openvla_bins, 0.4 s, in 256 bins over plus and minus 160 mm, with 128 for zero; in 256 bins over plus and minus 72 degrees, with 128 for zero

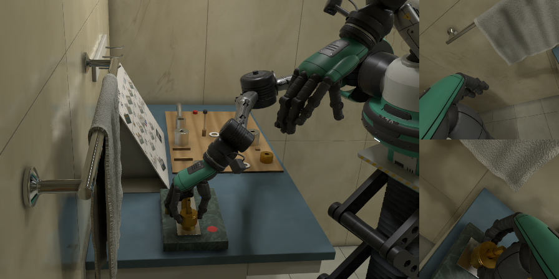R -49 177 1102, -5 92 40, -98 2 -18, 33, tips 12 22 124, 25 69 125, 8 71 125, -10 41 57, -21 40 52. L 168 -36 783, -5 92 39, 89 -14 43, 96, tips 15 12 123, 21 -106 124, 4 -106 125, -13 -107 122, -28 -104 102. Base. Camera 669, 5 -92 -39

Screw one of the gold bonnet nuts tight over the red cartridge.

128 128 127 126 155 141 46 130 129 128 128 129 129 128 127 127 127 129 128 128 129 127 128 128 128 128 128 128 255 128 128 128 128 128 128 128 128 128 128 128 128 128 128 128 128 128 128
